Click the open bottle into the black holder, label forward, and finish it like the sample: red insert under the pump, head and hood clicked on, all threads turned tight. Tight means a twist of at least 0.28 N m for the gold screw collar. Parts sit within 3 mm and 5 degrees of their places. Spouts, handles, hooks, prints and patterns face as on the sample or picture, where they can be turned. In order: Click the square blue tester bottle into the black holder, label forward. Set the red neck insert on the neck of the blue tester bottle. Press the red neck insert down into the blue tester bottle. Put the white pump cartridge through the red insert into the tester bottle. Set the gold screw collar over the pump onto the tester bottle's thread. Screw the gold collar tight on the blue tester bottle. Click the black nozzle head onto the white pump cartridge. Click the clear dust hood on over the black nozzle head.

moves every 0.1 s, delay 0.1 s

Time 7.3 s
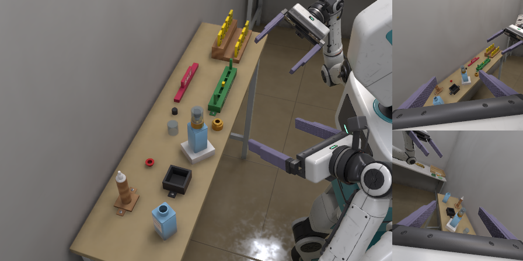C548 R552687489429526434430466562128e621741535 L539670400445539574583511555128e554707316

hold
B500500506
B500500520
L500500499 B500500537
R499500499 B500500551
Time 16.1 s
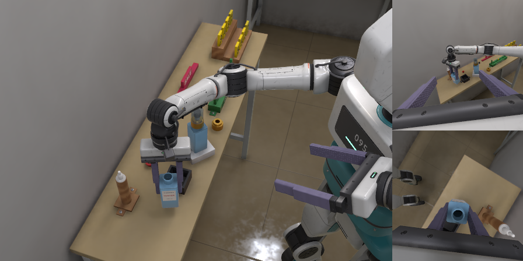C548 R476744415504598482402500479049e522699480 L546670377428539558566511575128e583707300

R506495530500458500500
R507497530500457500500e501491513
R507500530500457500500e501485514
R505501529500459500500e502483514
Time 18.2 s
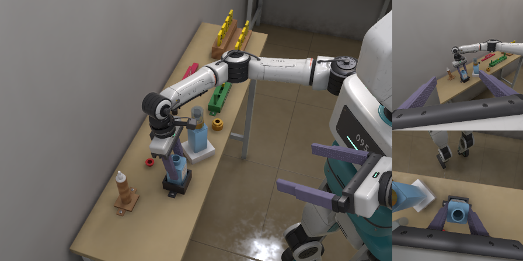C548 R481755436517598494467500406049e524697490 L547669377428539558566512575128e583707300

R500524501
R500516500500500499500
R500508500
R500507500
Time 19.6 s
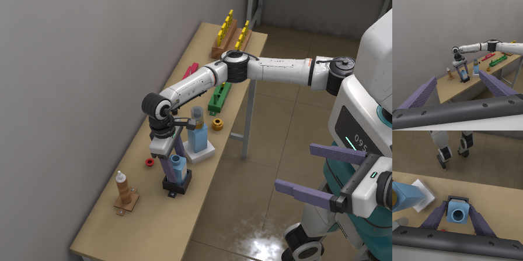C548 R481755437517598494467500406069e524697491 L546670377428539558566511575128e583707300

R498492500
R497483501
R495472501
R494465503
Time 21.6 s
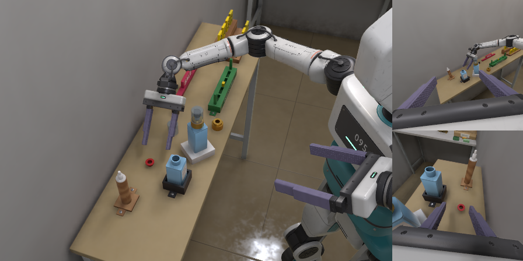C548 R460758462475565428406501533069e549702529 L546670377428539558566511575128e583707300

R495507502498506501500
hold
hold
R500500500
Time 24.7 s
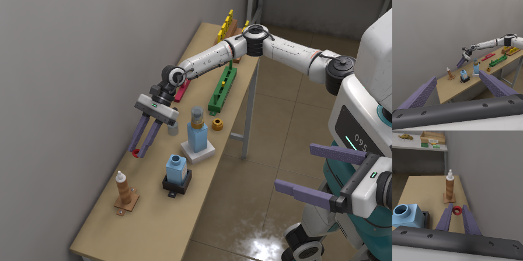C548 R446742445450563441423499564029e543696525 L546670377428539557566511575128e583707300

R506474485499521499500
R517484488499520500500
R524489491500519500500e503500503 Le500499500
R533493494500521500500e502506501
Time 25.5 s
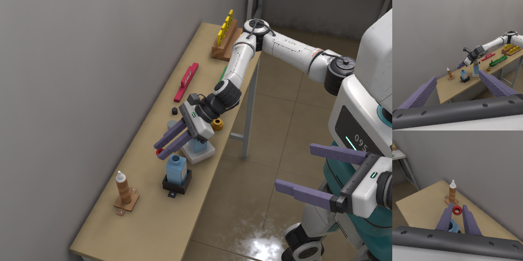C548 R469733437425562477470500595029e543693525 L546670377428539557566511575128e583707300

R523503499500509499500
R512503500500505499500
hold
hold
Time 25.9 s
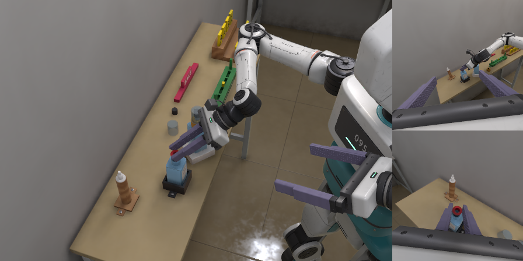C548 R477734436423562485481500598029e540694521 L546670377428539558566511575128e583707300

hold
R500504499500500499500
R500507499
R500508500
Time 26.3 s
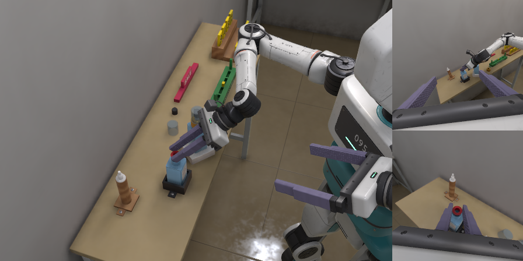C548 R477735436424563485481500598029e539694521 L546670377428539558566511575128e583707300

R500507500
R500507501
hold
hold
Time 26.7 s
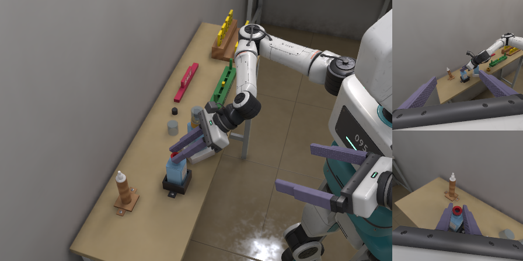C548 R477736436423562485481500598029e540695521 L546670377428539558566511575128e583707300

hold
R500501500
R500497500
R500496500
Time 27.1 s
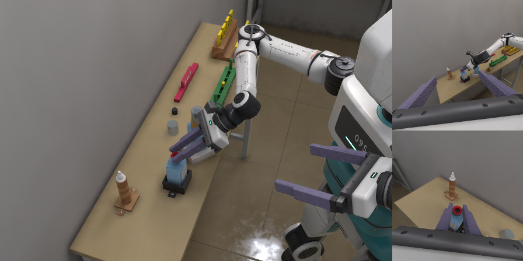C548 R477736436424563485481500598029e539695521 L546670377428539557566511575128e583707300

hold
hold
hold
R500499500503500502500
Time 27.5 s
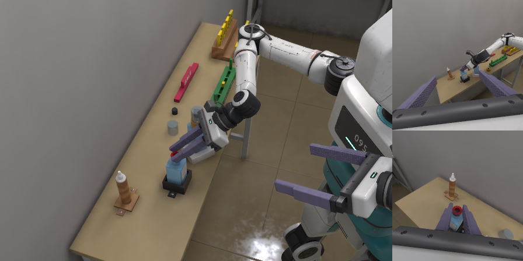C548 R477735436424563485481500598029e539695521 L546670377428539557566511575128e583707300

R500498500505500503500
R500500499505500503500
R500502500503500502500
hold
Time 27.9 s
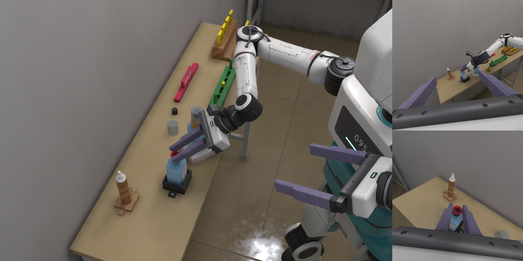C548 R477735436421561489481493598029e538695519 L546670377428539557566511575128e583707300

hold
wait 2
R500503500
R500505500
R500505500
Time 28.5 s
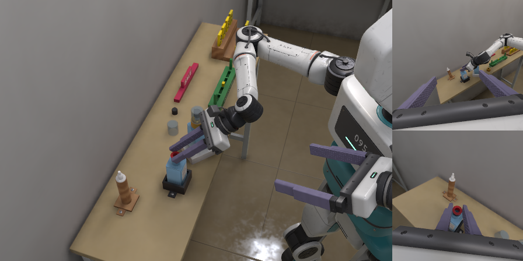C548 R477736436421561489481493598029e538695518 L546670377428539558566511575128e583707300

R500505500
R500505500
hold
hold
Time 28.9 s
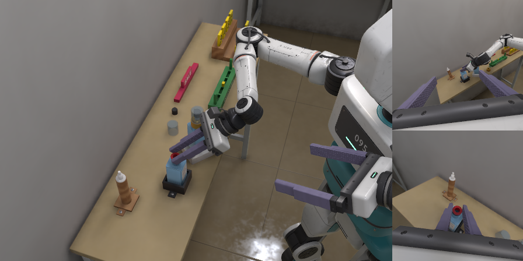C548 R477737436421560489481493598029e538696518 L546670377428539558566511575128e583707300

R500502500501500499508
R500500500
R500500500500500500500
hold
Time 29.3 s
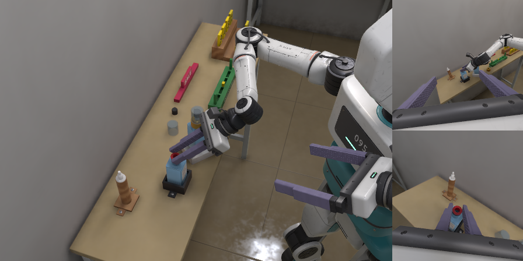C548 R477737436421561490481492598036e537696518 L546670377428539557566511575128e583707300

R501496501498500499500
R501493501496500499500
R501492500495500499500
R501493500496500499500
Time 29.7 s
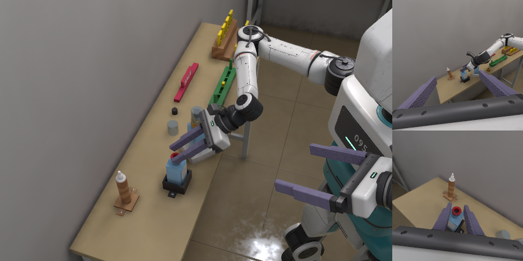C548 R478735436422561487481498598037e539695520 L546670377428539558566511575128e583707300

hold
R500499500499500500500
hold
hold
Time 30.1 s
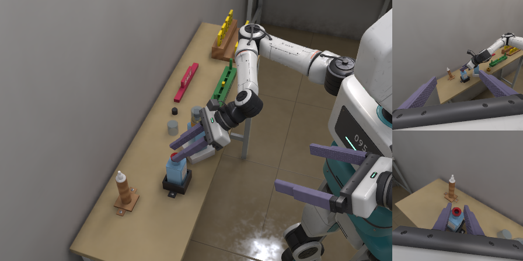C548 R478733437422561485481500598037e540695521 L546670377428539558566511575128e583707300

R500500500500500500480
hold
hold
hold
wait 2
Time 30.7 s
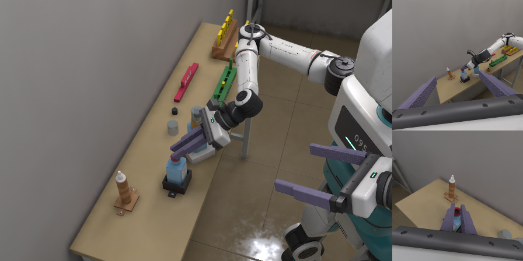C548 R478733437422561485481500598017e540695521 L546670377428539558566511575128e583707300

R500502500
R501507500500500499500
R501511500501500498500
R500513500501500498500
R500514500501500498500
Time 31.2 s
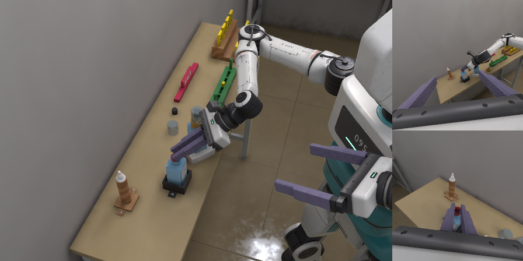C548 R478736437423562486481500598017e540696521 L546670377428539557566511575128e583707300

R501517500501500497500e499499500
R501522501501500496500e499502498
R501526502501500495500e500505499
R501528503502500494500
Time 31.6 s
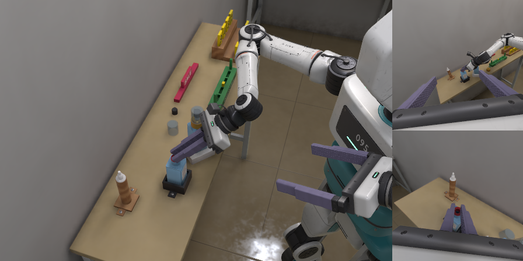C548 R478736436422560485481500598016e539695520 L547670377428539558566512575128e583707300

hold
R501524503
R501518503502500495500
R501511503501500497500
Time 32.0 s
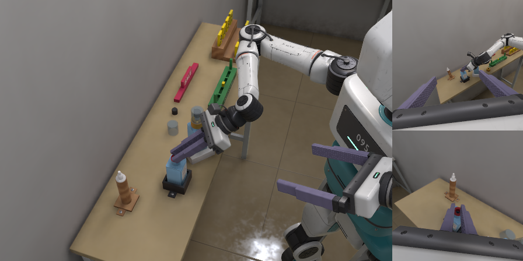C548 R478736436421560485481500598017e540696521 L547670377428539558566512575128e583707300

R500505503501500498500
R500503502
R500502501
hold
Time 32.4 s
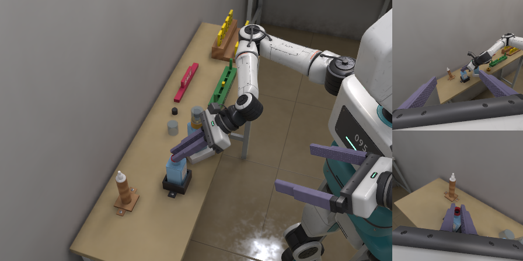C548 R478736436421560485481500598017e540696521 L546670377428539557566511575128e583707300

hold
R498497499500501499524
R495491497500503500500
R487488491500507500500
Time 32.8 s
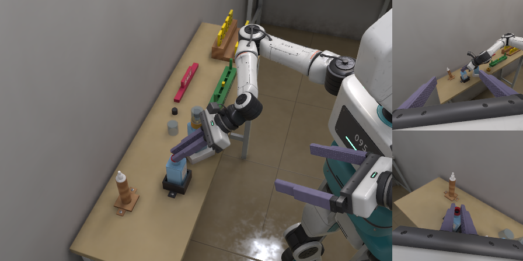C548 R477735436422561486482500598017e539695520 L546670377428539557566511575128e583707300

R479491486500511500500
R471493481500514500500
R467494478500516500500e473496447
R465494476500518500500e476493442
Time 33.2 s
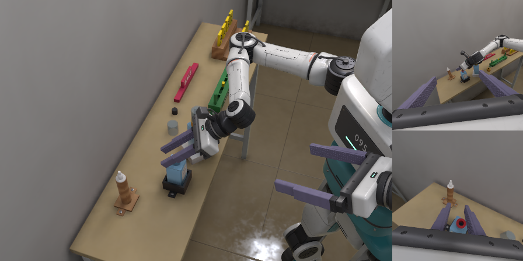C548 R469732431421561497496500600041e530695507 L546670377428539557566511575128e583707300

R466494477500518500500e482496442
R470494479500516500500e488497446
R475496483500513500500e493496454
R482497488499509501500e496494467
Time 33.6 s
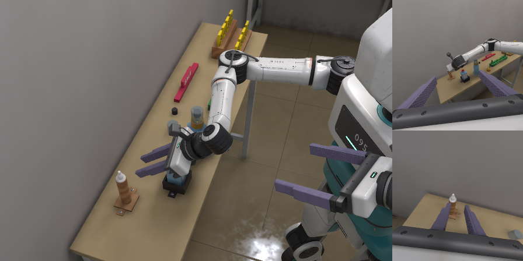C548 R453729420424562520525499597041e521692477 L546670377428539557566511575128e583707300

R487497492499506501500e499493480
R493498496
hold
hold
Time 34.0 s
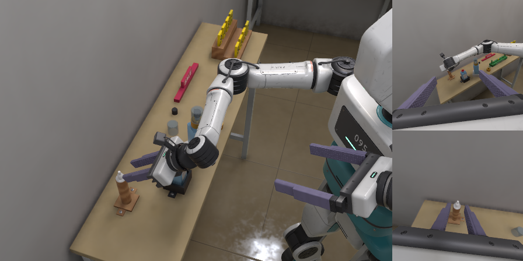C548 R449728417426562526533500595041e521690471 L546670377428539557566511575128e583707300

hold
R494505502
R488510505
R483515507
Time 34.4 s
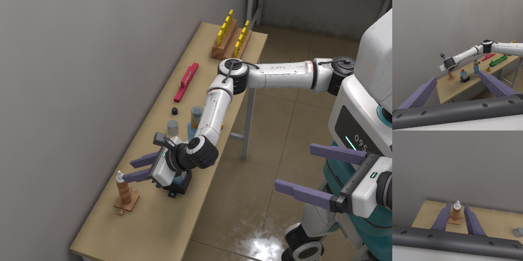C548 R448729417425562525532500595041e521691472 L546670377428539558566511575128e583707300

R481516507
R483514506
R487510504500499501500
R493505502
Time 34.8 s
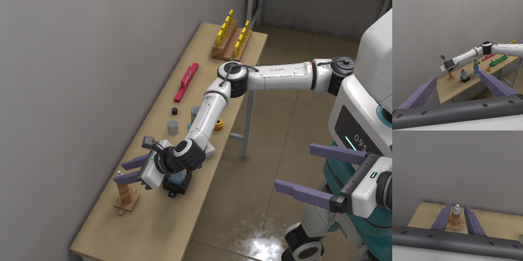C548 R440736420426562525532500595041e521694472 L546670377428539557566511575128e583707300

hold
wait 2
R500500500500500500472
hold
hold
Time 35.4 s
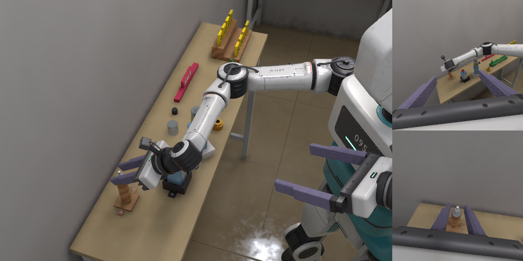C548 R438737421425561525532500595041e521694472 L546670377428539557566511575128e583707300

hold
hold
hold
hold
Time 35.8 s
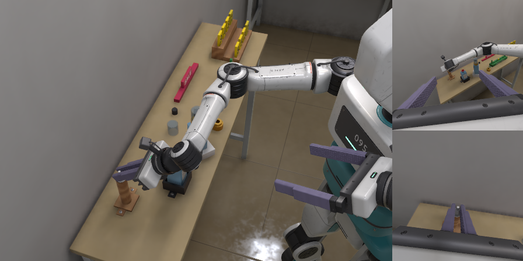C548 R438737421425561525532500595014e521694472 L546670377428539557566511575128e583707300

hold
R500492500
R500481500
R500468500
R500459500
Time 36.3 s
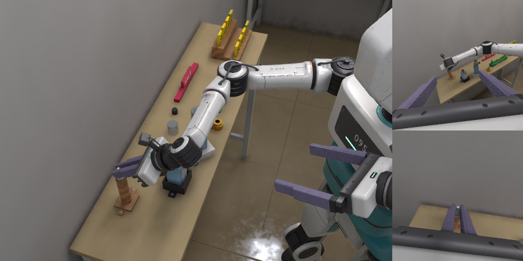C548 R438731421425561525531500595014e521693472 L546670377428539558566511575128e583707300

R500453500
R500452500
R501457500
R503466501501499500500
